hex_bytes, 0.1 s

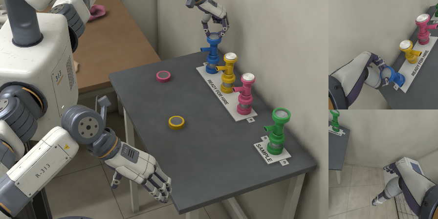R -63 867 729, 0 100 0, 99 0 -14, 96, tips 15 -12 123, 21 106 124, 4 106 125, -13 107 122, -28 104 102. L 177 1007 1580, 1 100 0, -99 2 11, 28, tips 13 -23 124, 23 -69 125, 6 -65 124, -10 -40 64, -21 -39 57. Base. Camera 1186, -1 66 75, 100 1 0

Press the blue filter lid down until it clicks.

8008008008008008000008008008008008008008008008008008008008008008008067E477A80B807802E6C8008008008008008008008008008008007EA8087FB7EA800800800
